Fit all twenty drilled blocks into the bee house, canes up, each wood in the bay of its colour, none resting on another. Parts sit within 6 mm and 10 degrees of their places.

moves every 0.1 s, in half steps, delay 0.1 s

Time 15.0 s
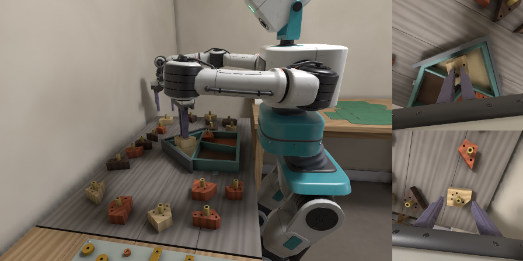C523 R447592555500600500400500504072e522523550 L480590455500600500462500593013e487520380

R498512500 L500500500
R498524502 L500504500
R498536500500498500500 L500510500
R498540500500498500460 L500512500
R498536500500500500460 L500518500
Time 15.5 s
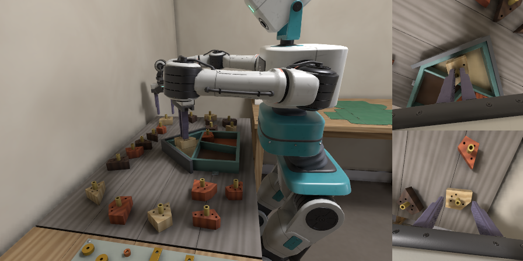C523 R447599555500600500400500503072e522527549 L480592455500600500462500593013e486521380

R498526500500500500460 L500524498
R500514500 L498528498
R500504500500500500460 L498528500
R500498502500502500460 L498524500
R500498500500500500471 L498518498
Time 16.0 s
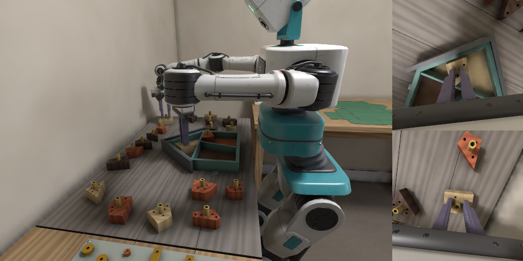C523 R447603555500600500400500503013e521528549 L479599455500600500462500593013e486525380

hold
L500502500
hold
hold
R500484500 L502500500500500500510
R500464500500502500500
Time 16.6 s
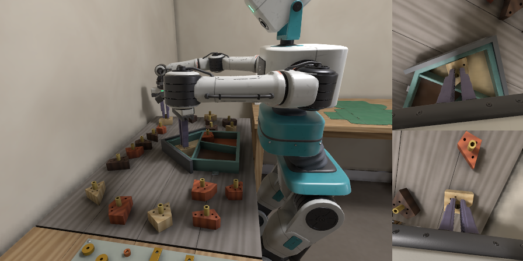C523 R447601555500600500400500503013e521528549 L479600455500600500462500593013e486526380

R502430494500506500500
R507406482500514500500
R512416458500536500500
R519446433500556500500 L500498500
R524476417500568500500 L498486500
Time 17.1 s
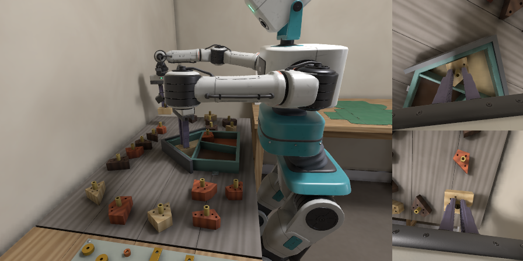C523 R449582546500600501404500528013e524518551 L479600455500600500462500593023e486526380

R528494411498576500500e512482511 L500468498
R528500409498578500500 L502448494
R526500411498578500500 L503442486500502500540e505462484
R526500409498578500500 L510462462500506500540e506474464
R526500409500578498500 L517484441498508500540
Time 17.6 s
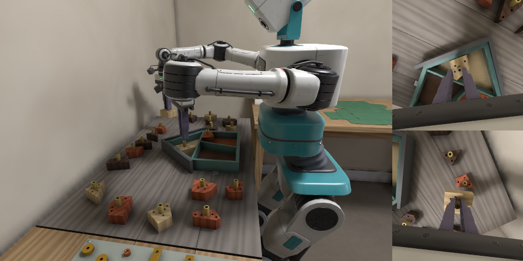C523 R456582522500600500447500585013e525514552 L480588451500600500464500593037e487519375

R526498409500578500500 L519498427500510500535
R526500409500580500500 L522502421500512500500
R526500409498580500500 L522500419500512498500
R526500409498578500500 L522500421498512498500
R526500409500578500500e482478463 L522502421498512500500e533498425
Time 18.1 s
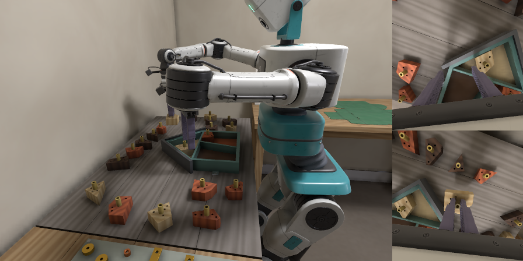C523 R463582497500600500518500598013e521511545 L486588430500600501474499597072e492521354

R526500409500578500500 L522500419498510500500
R526498409498578500500 L522500419498510498500
R526500413498576500500 L522500421500512498500
R523506425500568500500 L522504421500512500500
R519514439500554500500 L522508421498512500500
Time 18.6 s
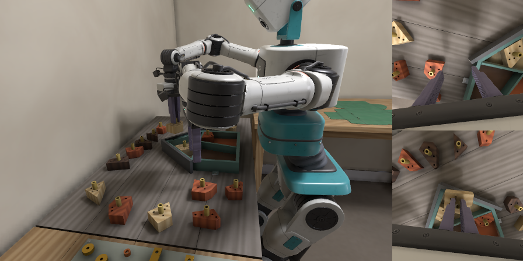C523 R470582473500600500577500564013e515506532 L492588407500600501485499599072e505522333

R512526462498534500500 L521514423498510498500
R505536484498514500500 L519518431498510498500
R500530496 L512514450
R500518500 L505510472500504500500
R500508502
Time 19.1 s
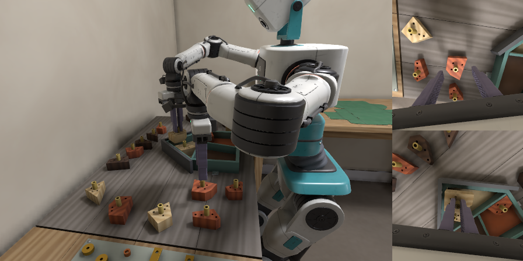C523 R472589468500600500586500551013e513508529 L496592392500600501493499600072e519526320

L502502498
hold
hold
R498502500 L500510500
R498504502 L498522500
R498508500 L498534500
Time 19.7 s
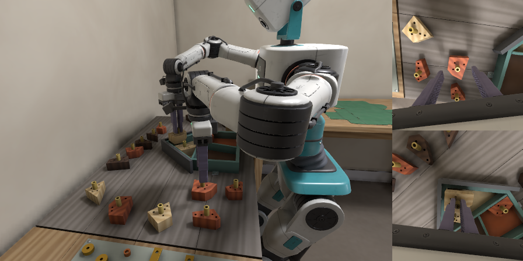C523 R472590468500600500586500551013e513509529 L496594392500600500493500600072e519527320

R500512500 L500542500498500500460e496504502
R500518500 L500536500500500500460e496504504
R500522500 L498524500500500502460
R500528500 L500514500500500502460
R500530500 L502504500500500500460
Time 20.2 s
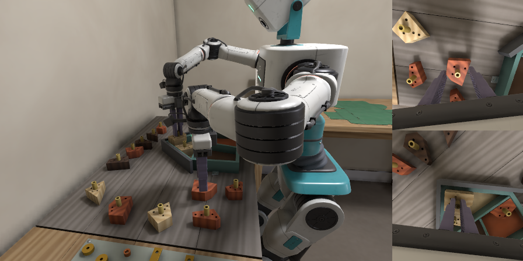C523 R472595468500600500586500551013e512512529 L496603391500600500493500600036e518528320

R500524500 L500500502500500500468
R500516500
R500510500 L500500500
hold
hold
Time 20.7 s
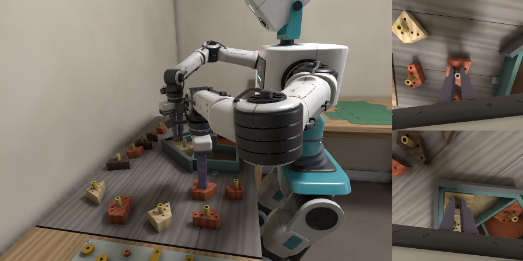C523 R472600468500600500586500551013e512514529 L496603392500600500493500600013e518528320

hold
hold
R500502500500500500510 L500484500
L500464500500498500500
L502430504500494500500
L503404512500486500500
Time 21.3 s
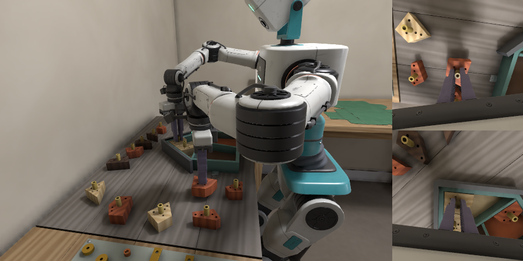C523 R472600468500600500586500551023e512514529 L496595392500600500491500600013e518526320

L513416529500466498500
R500496500 L518448543500446498500e465468532
R500484500 L522476553500432500500e458470540
R498466500 L525492557500426500500
R494448502502496500500 L525500559500424498500
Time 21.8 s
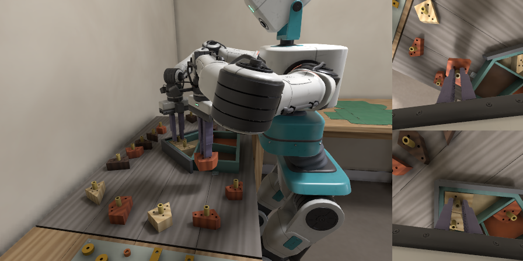C523 R471596468500600500586500551023e512512529 L501581404499600500443500582013e509518329

R484442505502490500540 L525502559502424498500
R458460510504474502540 L525500559502424500500
R433484517506458504540 L525500559500424500500e461476560
R417498520508450506540 L523500559500424500500e465470565
R409500524508446510533 L523500559502424500500e471472565
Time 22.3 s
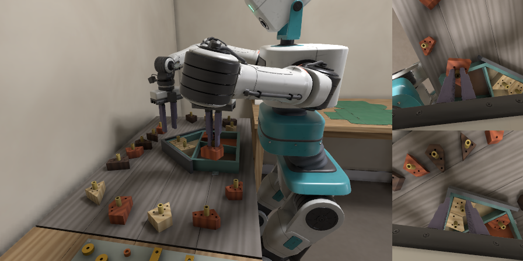C523 R458588472497600504568500574061e511511524 L508582420500600499403500525013e498512346

R407504522506444510500 L525500559502424500500e475474567
R405508522505442512500 L525500559502424498500
R409514520505444512500 L523500559500424498500
R417516518503450512500 L523498559500424500500
R441516511502466508500 L525498559502424500500
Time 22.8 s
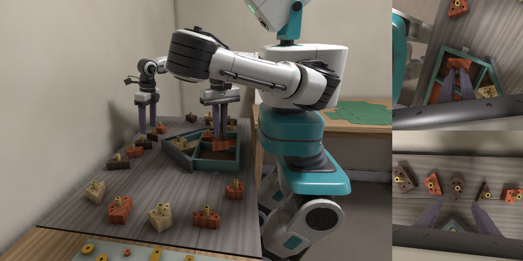C523 R434590477486599504523500597072e507518514 L515582436500600499411500455013e492505366

R466512506500480506500 L525500559502424500500
R484504503 L525500557502424500500e501472570
L525500559502424500500e507470568
L525500559502424500500e509474568
L523500557500426500500e511478567
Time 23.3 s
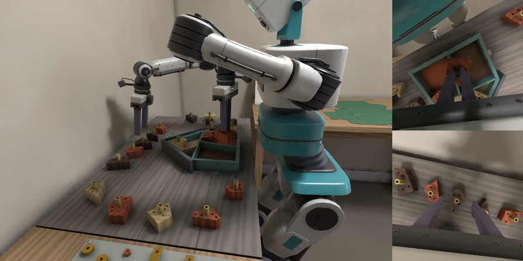C523 R429592478483599502514500599072e507520512 L522582452500600500462500407013e492498385

L520504551500434500500e511482557
L518512541502448500500e510490544
L511526523502468500500e503502530
L504536510e497512518
L500532502
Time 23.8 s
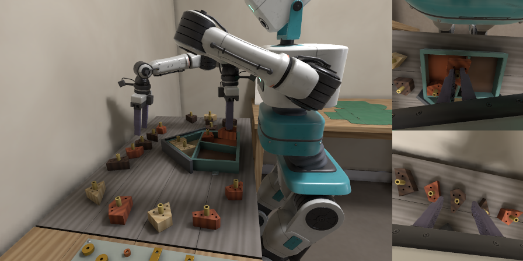C523 R429591478483599502514500599072e507520513 L526587461500600500501500400013e494497397

L500518500500500500500
L500508498
L500502500
hold
hold
R498512498 L502502500
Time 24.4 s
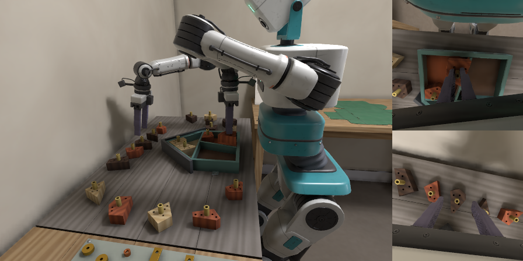C523 R429592478483599502514500599072e507520513 L525590461500600500501500400013e494498398

R498524498 L502504502
R498536500 L500508502
R496540500502500500460 L500512500
R498536500502498500460 L500518500
R500526500500498500460 L500524498
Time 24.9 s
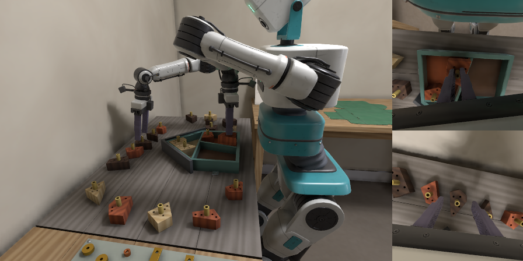C523 R429600478483599503514500599072e506525511 L526592462500600500501500400013e494499399

L500528498
R500504500500500500460 L502528498
R500500500500500502460 L502524498
R500500500 L500518498
L500510500
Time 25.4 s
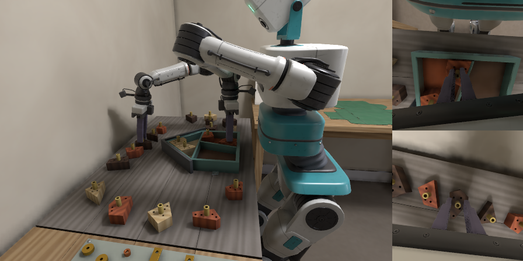C523 R429602478483598503513500599013e506526512 L526599461500600500501500400013e493503400

hold
hold
hold
hold
R500484500 L500500500500500500510
R500462498
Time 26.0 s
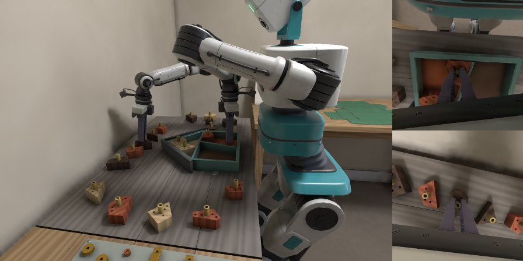C523 R429602478483598503513500599013e506525512 L526600461500600500501500400013e493503400

R504428496500496500500
R512406495500486498500
R531418485500464498500
R551448476500442500500 L500498500
R563478471500430500500e517474557 L500484500
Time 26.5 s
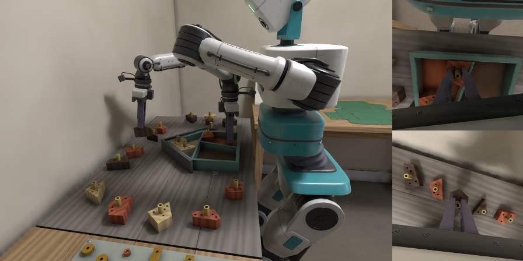C523 R433583476483598499494499600013e509514519 L526600461500600500501500400023e493503400

R568494467498424498500 L500468500
R570500467500422498500 L494450492
R570500467500422498500 L487442479500500500540
R570500467500422498500 L472462451500498500540e499478430
R570502467500420498500 L453486422500498500540e496490402
